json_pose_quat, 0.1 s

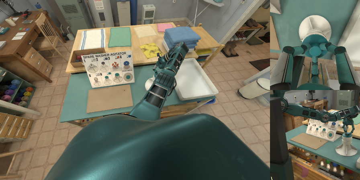R 406 -460 190, 0 0 -100, -67 -74 0, 31, tips 0 -23 151, 21 12 152, -21 12 151. Camera 88 -35 767, 43 -26 -86, -51 -86 0
{"arm": {"position": [0.406, -0.460, 0.190], "rotation": [0.001, 0.934, -0.357, -0.002], "gripper": 0.031, "thumb": [0.000, -0.023, 0.151], "index": [0.021, 0.012, 0.152], "middle": [-0.021, 0.012, 0.151]}}

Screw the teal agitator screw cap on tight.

{"arm": {"position": [0.406, -0.460, 0.186], "rotation": [0.001, 0.916, -0.401, -0.002], "gripper": 0.016, "thumb": [0.000, -0.005, 0.142], "index": [-0.005, -0.003, 0.136], "middle": [0.005, -0.002, 0.135]}}
